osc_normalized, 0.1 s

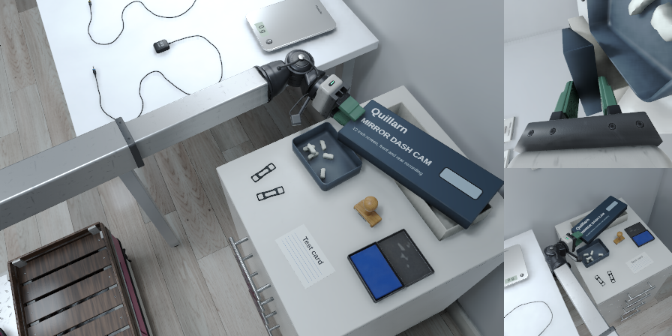R 1170 -57 77, 33 -91 -25, -9 23 -97, 35. Camera 762 -561 924, 14 50 -86, 90 -42 -10

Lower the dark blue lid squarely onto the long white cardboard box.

[-0.001, 0.002, 0.002, 0.000, 0.000, 0.000, 0.36]
